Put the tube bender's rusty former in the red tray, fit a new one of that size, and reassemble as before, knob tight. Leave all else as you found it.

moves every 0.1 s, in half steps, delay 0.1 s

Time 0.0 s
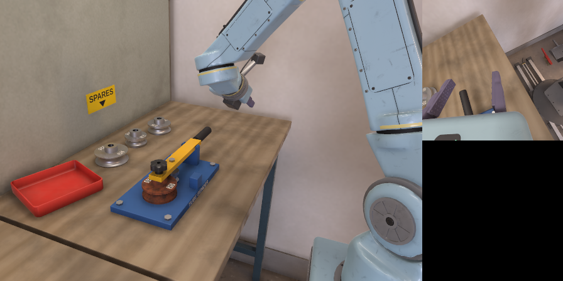C525 R528572454548560564578503438072e552484388

hold
B500495500
B499482500
B499467500
B499458500
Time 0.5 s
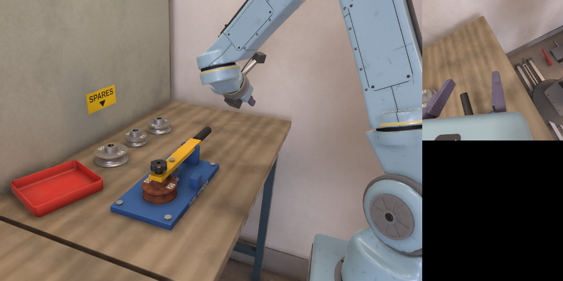C525 R531571461548560564578503438072e555484395

B498459500
B499468500
B500485500
hold
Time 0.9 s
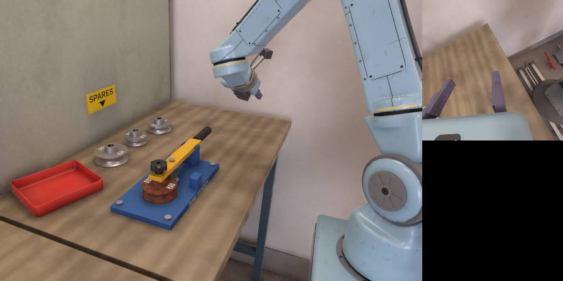C525 R536572474548560564578503438072e560485408

hold
hold
hold
hold
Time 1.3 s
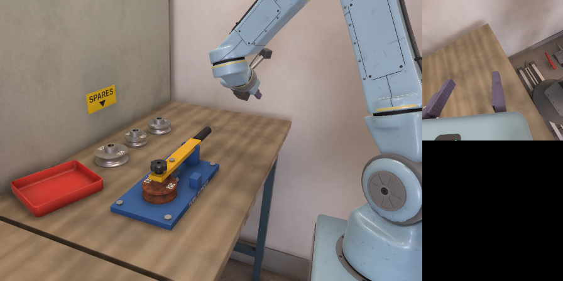C525 R536572473548560564578503438072e560484407

hold
R475512475507518525500
R450524446514538549496
R430530428518552561500
R423530424517562567495
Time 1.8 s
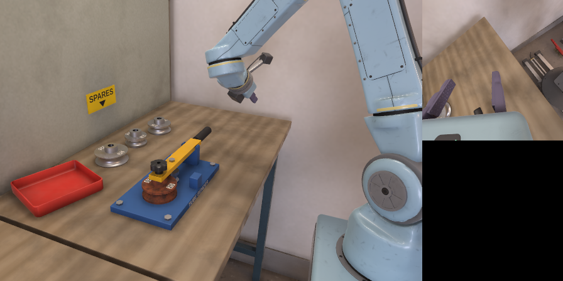C525 R529575466545567560562524426068e558485406

R414526424516568569500
R415522427514570565497e477512508
R414518428511574561500
R416516434508578560500
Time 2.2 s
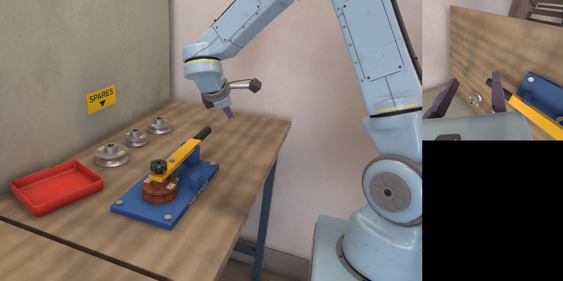C525 R511580449536581547499551414063e552487407

R416512437507582557500
R416508437503588555495
R420506439501590551500e475514504
R423506441498592547500e476514505
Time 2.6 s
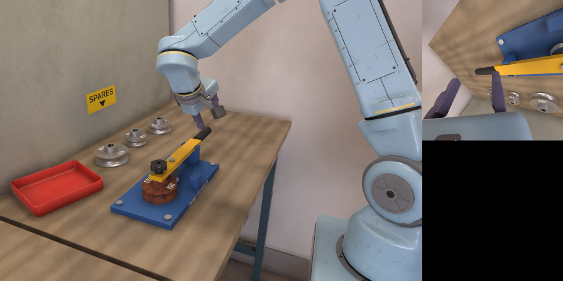C525 R492582435524592531430539440058e546490407

R429506446495592541500e477512503
R432504445492594539495
R441506446487594534500
R445508446486594529500
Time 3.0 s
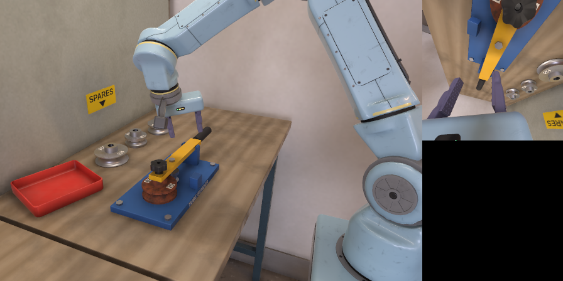C525 R477584422511598514401511502053e541492407

R453506453485582522500
R466506462487564515500e493506501
R482504478491540508500
hold
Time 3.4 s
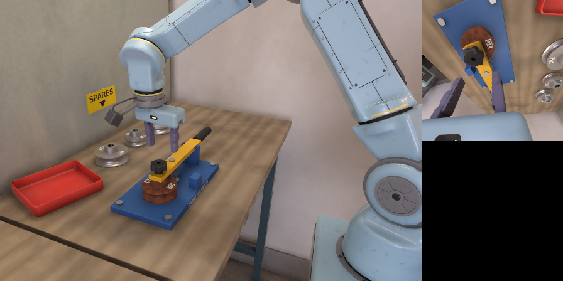C525 R468585412501600501416500554053e538493406

R500500500499502502500
hold
R502500501500500500500
R505504503500528500500
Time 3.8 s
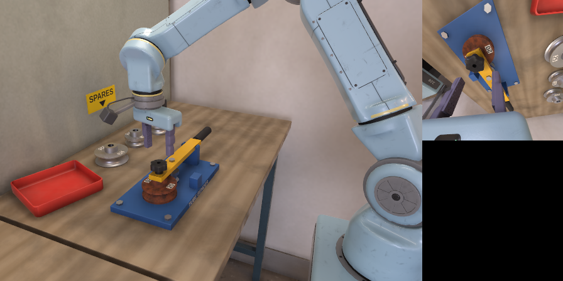C525 R468585412500600500418500557053e539493406

R510506506500566500500
R515508506500592500500
R519508504500604500500e502486476
R522510498500608500500e503486474
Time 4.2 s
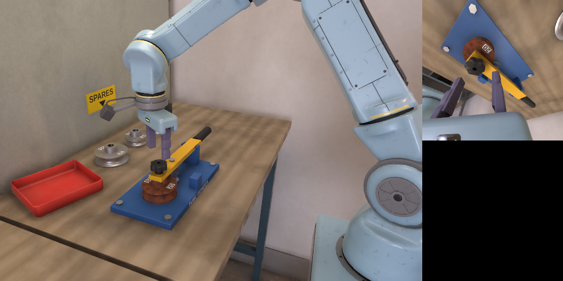C525 R470586413500600500449500586053e538492403

R524510495500608500500e502486471
R517508494500586500500
R512506495500558500500
R507506495500540500500e490492465
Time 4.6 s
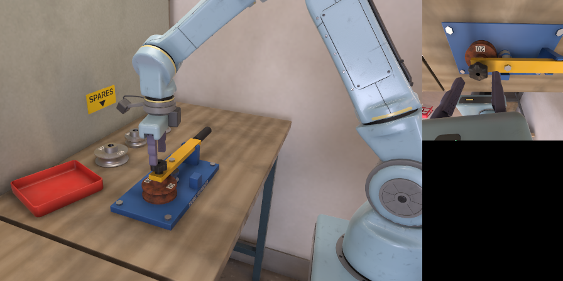C525 R475588412500600500527500596053e538489396

R508508493500536500500e480492443
R507508492502534501500e476494433
R506506494500534500500e474500432
R506506494500536500500e469504432
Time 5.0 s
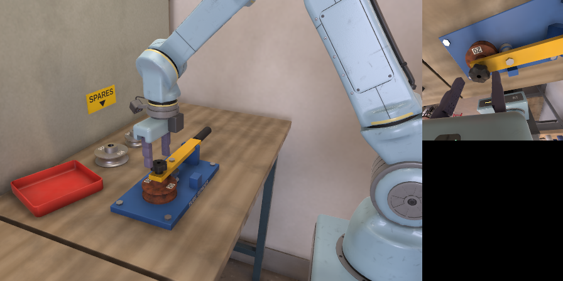C525 R476590411500600500552500585053e533488383

R506510494500538500500e468508431
R506512494500540500500e466514430
R506514494501544498500e463522428
R505514491501546498500e457528423
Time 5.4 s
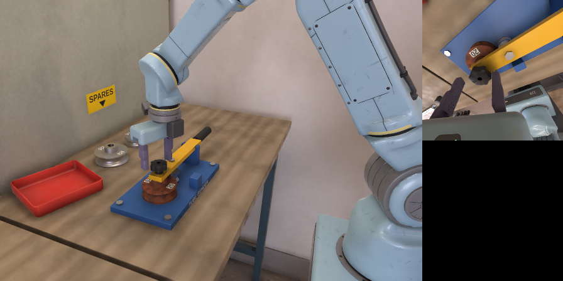C525 R477592410500600499572500570053e528489372

R501516489500544500500e455536422
R498514492502540501460e455540429
R496508495502526501460e471528454
R497504498500508500460
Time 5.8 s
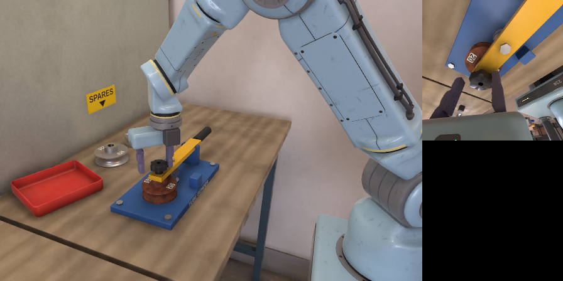C525 R478595408500600500591500542050e519497355

R498504499498500499461
hold
hold
hold
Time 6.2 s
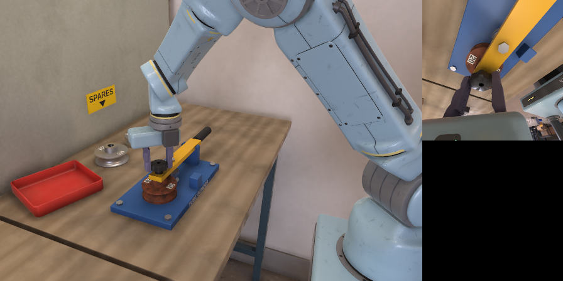C525 R478595408500600500592500538037e518498353

hold
R494502506500450500500
R489500515500400500500
R487500515500380500500
R486500513500378500500
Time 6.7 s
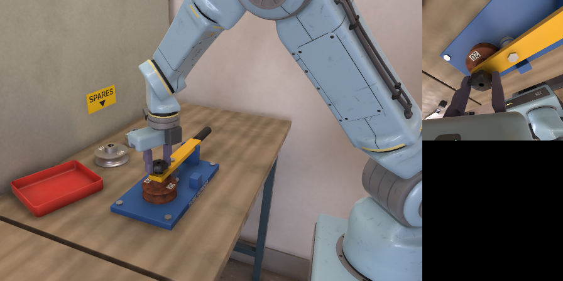C525 R476595410500600500556500583037e520495361

R483500509500380500500
R483500506500380500500
R485500503500380500500
R487500499500382500500
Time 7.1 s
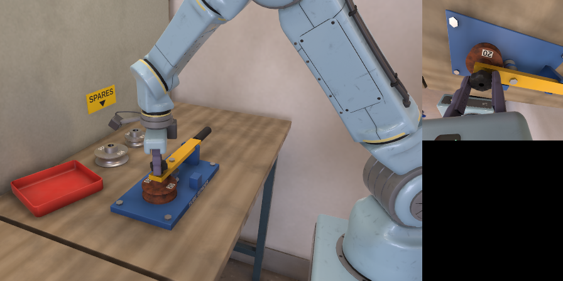C525 R472595410500600500469500595037e522493370

R488500498500382500500
R490500494500378500500
R492500493500380500500
R495500493500380500500
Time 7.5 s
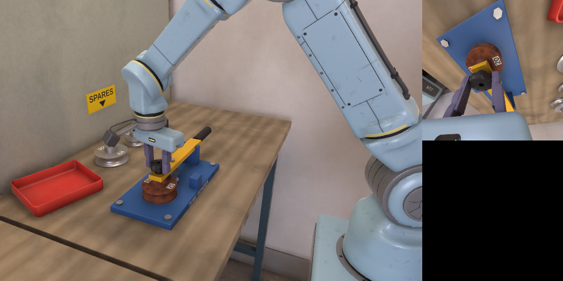C525 R469595407500600500412500547037e524493375

R499500493500378500500
R502500492500378500500
R506500494500380500500e522494538
R508500498502378501500
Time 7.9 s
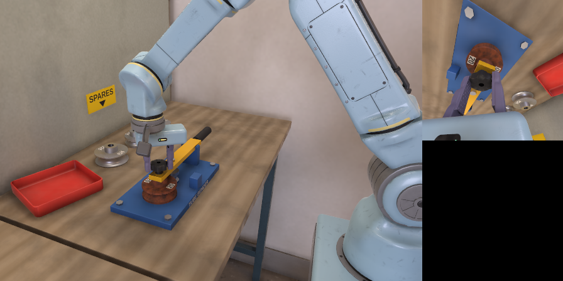C525 R470595403500600500413500451037e529491383

R510500499502378501500
R512498502502378501500
R513498505500378500500
R513498510500378500500
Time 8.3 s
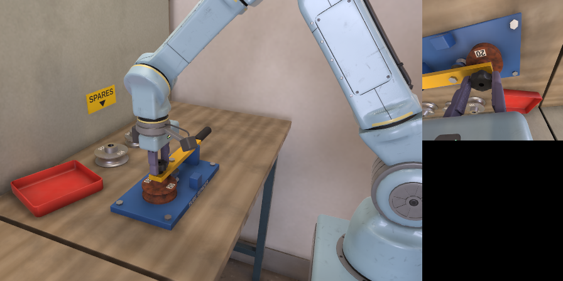C525 R473595401501600500484500401037e533490389

R512498511499380502500
R510498515499384502500
R508498518499384502500
R507498520499386502500
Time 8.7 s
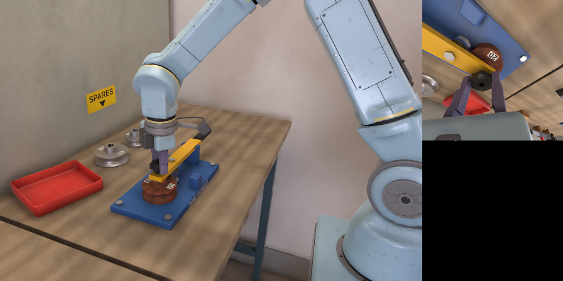C525 R477595402501600500566500425037e537489397

R504498521499388502500
R502498522500388500500
R499498522500392500500
R496498523500390500500
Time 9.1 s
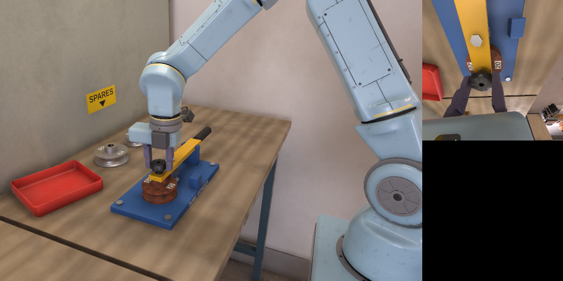C525 R478595406500600500600500498037e541491405

R493498521500392500500e513520551
R491498520500390500500
R490498517500404500500
R496498511500446500500
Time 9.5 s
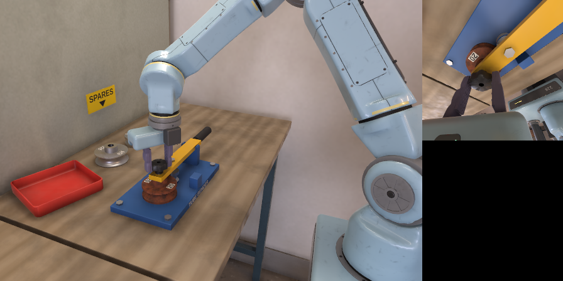C525 R476595409500600500572500569037e543495414

hold
hold
R500500500
hold
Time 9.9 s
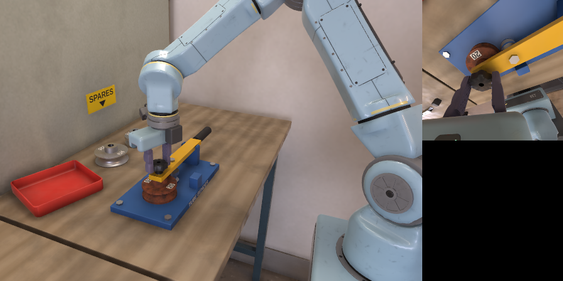C525 R476595409500600500567500574037e543496415

hold
hold
hold
R500500500
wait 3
R500500500500500500515
hold
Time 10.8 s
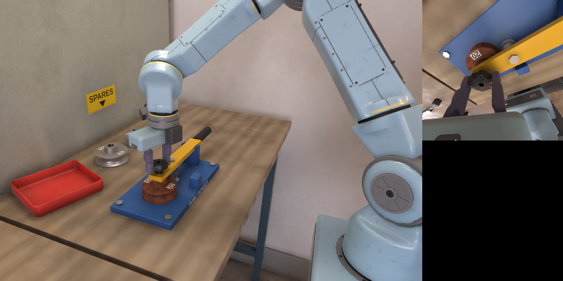C525 R476595409500600500567500574037e543496415

hold
hold
R503500499500516500500
R512500495500558500500
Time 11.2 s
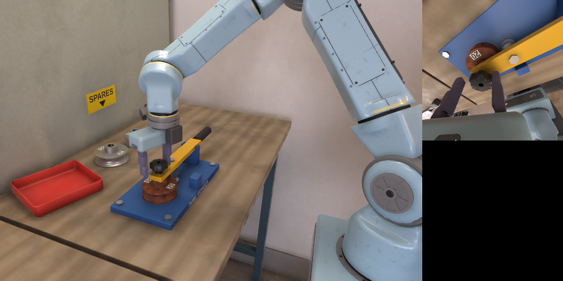C525 R477595409500600500571500571052e542496414

R518498492500592500500
R515498486500604500500
R508500482502604501500
R499500477502606501500
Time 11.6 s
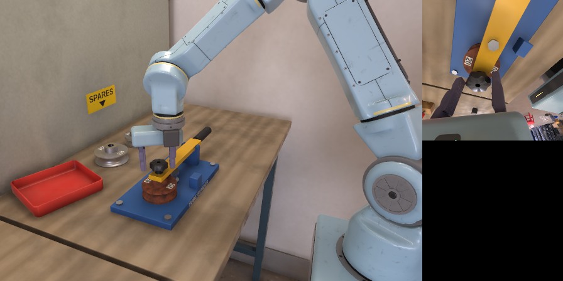C525 R480595407500600500599500514052e543492409

R495498476500606500500
R491500479500606500500
R488500481500606500500
R482500483500608500500
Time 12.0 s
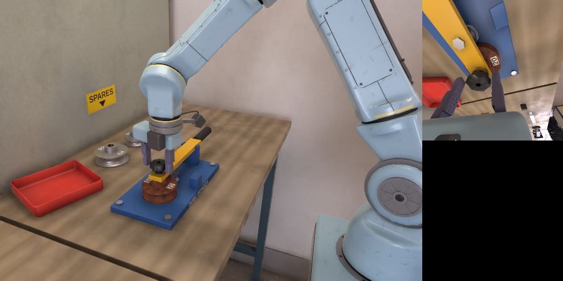C525 R478595402500600500579500439052e540489399

R477500487500610500500
R477500492500612500500
R477500496500616500500
R474500501500620500500
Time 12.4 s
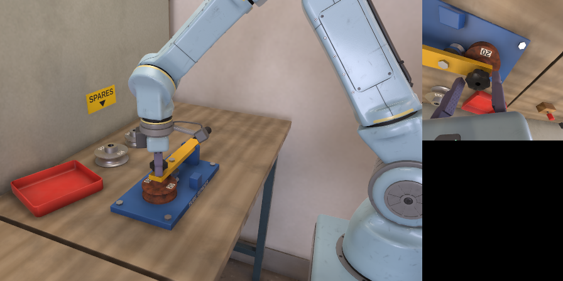C525 R473595400500600500495500400052e533489390

R474500509500618500500
R478500515500616500500
R483500518501618498500
R486500520501616498500
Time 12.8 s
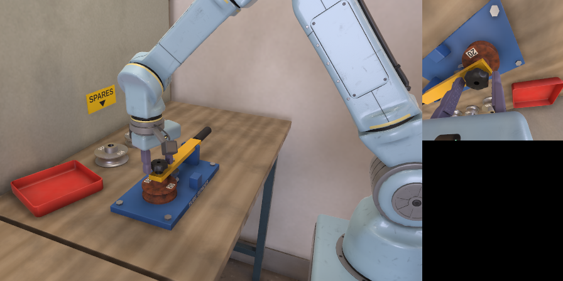C525 R468595402500600500426500433052e529491385

R489500524500618500500
R497500526500620500500
R503500527500618500500
R509500526500618500500
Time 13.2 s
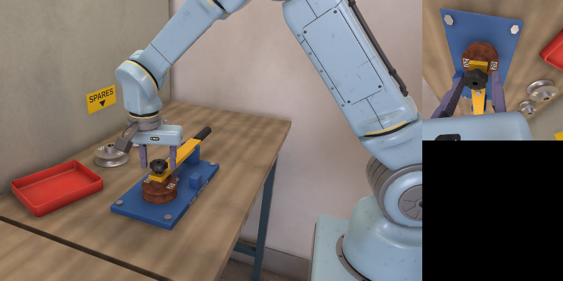C525 R467594407500600500401500516052e525493379

R514500524500620500500e493504480
R518502517500618500500e494502478
R523502513500616500500
R523500508500616500500
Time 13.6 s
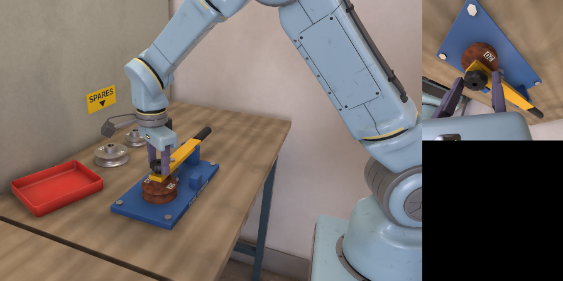C525 R470595412500600500451500587052e523494375

R526500503500618500500
R524500498501620498500
R520500486501618498500
R513500482500598500460
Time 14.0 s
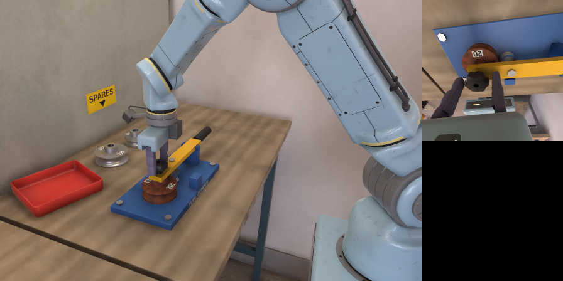C525 R476594411500600500548500588052e520495363

R507500488500552500460
R501500498500514500460
R500500500500500500460
hold
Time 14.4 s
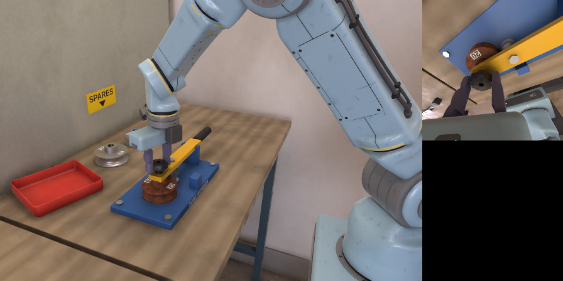C525 R476594409500600500567500574037e520496359

hold
R498500503500480500500
R492500507500434500500
R486500508500396500500
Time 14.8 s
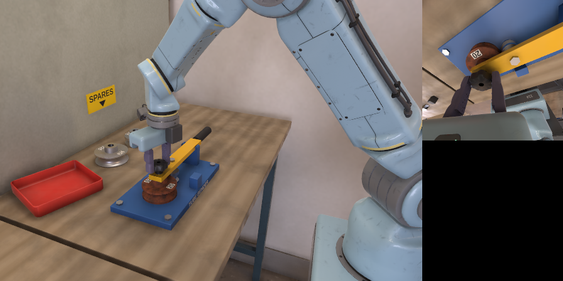C525 R475594410500600500550500587037e520495362

R483500506502382501500
R482500504500380500500
R484500500500378500500
R485500498500380500500
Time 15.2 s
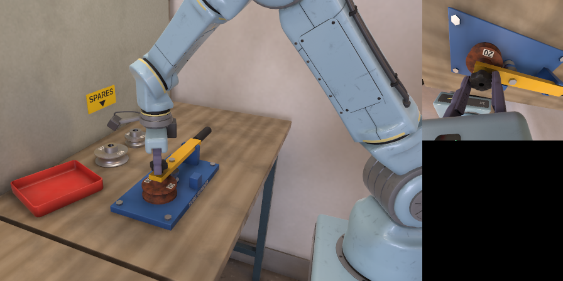C525 R472594410500600500476500597037e522494369

R487500495500378500500
R489500491500380500500e516494541
R492500491499380502500e517494539
R495500488499378502500e515494534
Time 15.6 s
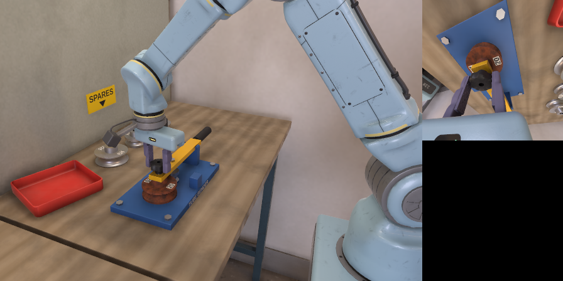C525 R469594406500600500405500531037e526492378

R499500490500380500500
R501500489500380500500
R505500491500376500500
R508500493500378500500
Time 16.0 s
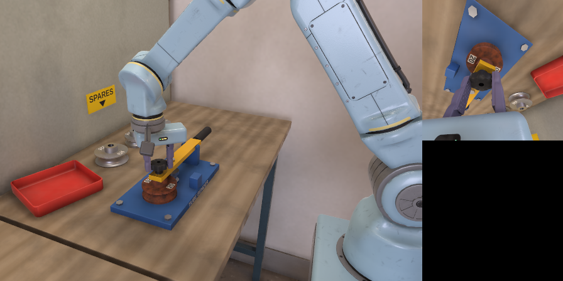C525 R470594402501600500416500446037e529491383

R509500496500376500500
R512500500499378502500
R512500502499380502500
R513500505499378502500
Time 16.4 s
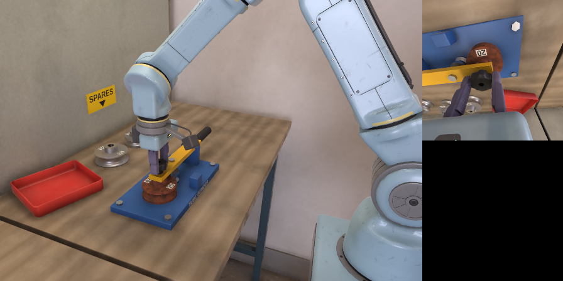C525 R474594401501600500490500401037e533489389

R511500509499380502500
R509500512499382502500
R508500514500384500500
R505500516500384500500
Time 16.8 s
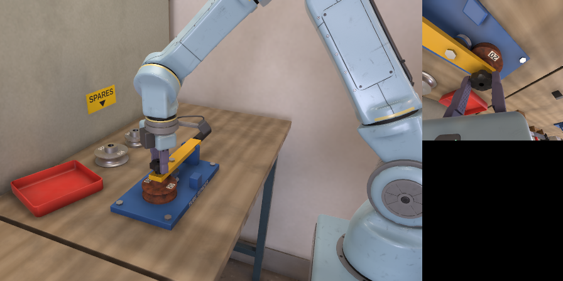C525 R477594402500600500570500429037e538489397

R502500517500388500500e516512548
R499500518500388500500e515514550
R497500517498390499500e511516545
R495500518498390499500
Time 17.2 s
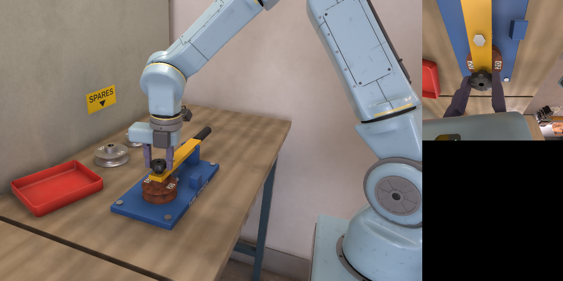C525 R478594406500600500600500504037e542491406

R491500516500392500500
R489500515500390500500
R490500510501416498500
R494500506501458498500
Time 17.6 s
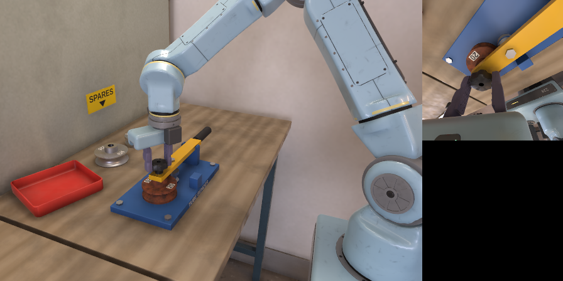C525 R476594409500600500571500571037e543495414

hold
hold
R500500500500500500515
hold
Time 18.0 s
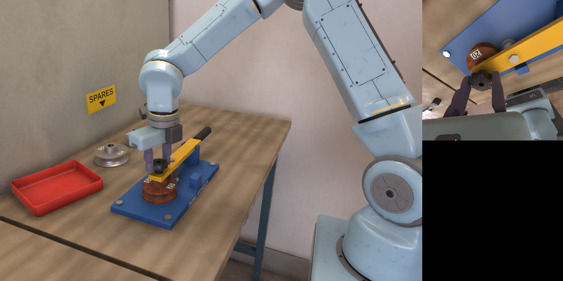C525 R476594409500600500567500574037e543496415

hold
hold
R500500500501508498500
R509500496500546500500
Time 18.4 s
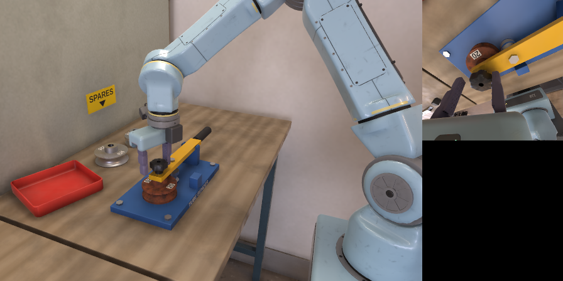C525 R476594409500600500568500573052e543496414

R520500493500586500500
R517500487500602500500
R508500482500606500500
R503500479500602500500
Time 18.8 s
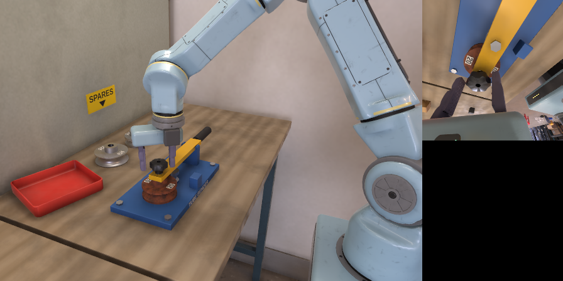C525 R479594406500600500599500510052e542491407

R498498476500604500500
R492500477500606500500
R489500480502608501500
R485500482500608500500
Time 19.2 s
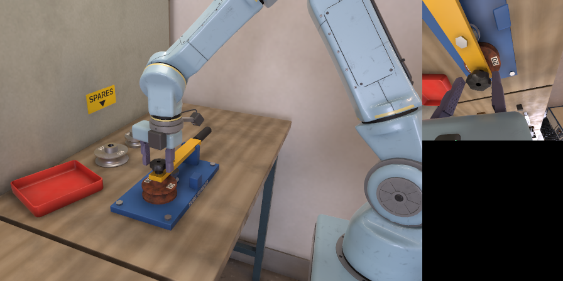C525 R478594402500600500583500444052e540489400

R480500486500610500500
R477500492500612500500
R475500495500614500500
R475500500500618500500
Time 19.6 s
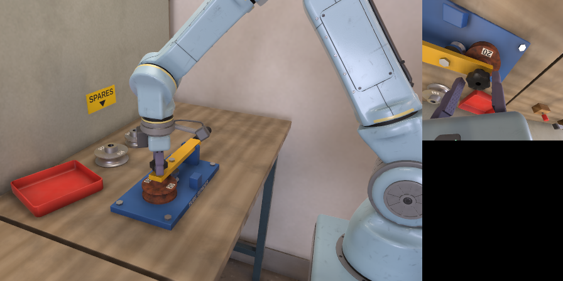C525 R473594400500600500502500400052e534489390

R474500506500618500500
R475500511500618500500
R481502517500618500500
R485500522500618500500
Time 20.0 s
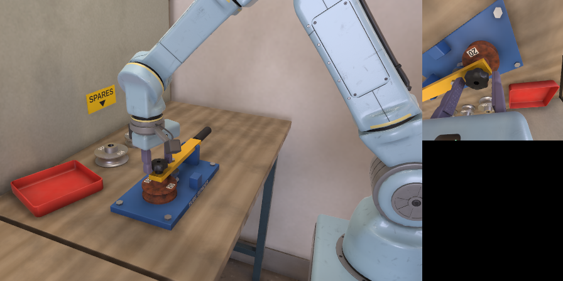C525 R468594402500600500423500437052e529491384

R489500524500616500500
R492500526500620500500e484508484
R501500526500620500500
R509500526500616500500
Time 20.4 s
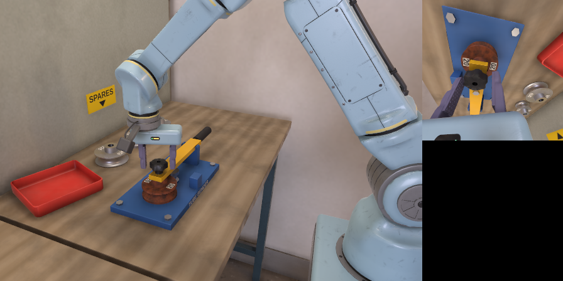C525 R467594407500600500402500520052e525493379

R512500523500618500500
R516500521500620500500
R522500515500618500500
R525502509500616500500
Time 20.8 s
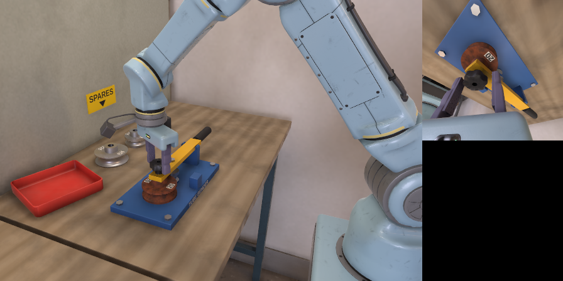C525 R470594411500600500445500584052e523493375

R525502505500618500500
R525500500500618500500
R520500489500616500500
R515500481500610500460
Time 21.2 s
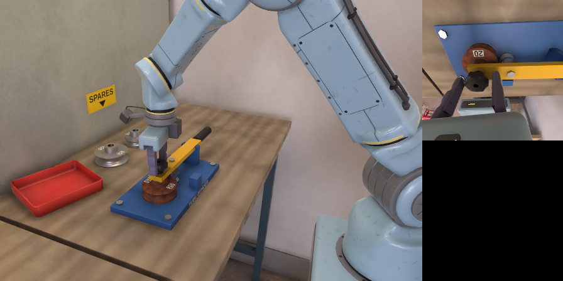C525 R475594412500600500532500595052e521494367

R508500486500566500460
R502500497500524500460
R500500500500502500460
R501500503500500500463
